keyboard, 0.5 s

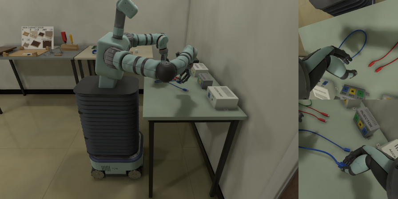R 204 442 1020, -54 84 -1, 76 49 43, 8, tips 13 29 105, 20 49 106, 5 49 105. L 148 412 1211, 64 67 37, 38 -70 60, 28, tips 13 -19 104, 20 -59 105, 5 -59 105. Base. Camera 1343, 0 50 87, 100 0 0

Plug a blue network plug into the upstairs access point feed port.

R> s2 x8 L> a5 f6 s123 i6 e23 l11
